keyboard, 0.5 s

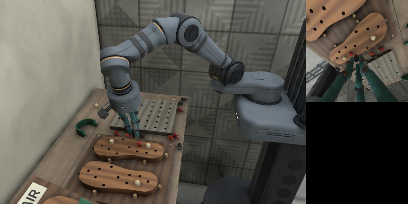R -68 566 702, 14 97 19, -99 12 8, 19. Camera 648, 0 54 84, 100 0 0

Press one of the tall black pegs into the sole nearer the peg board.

> d12 f17 s40 i3 e18 l1 x2
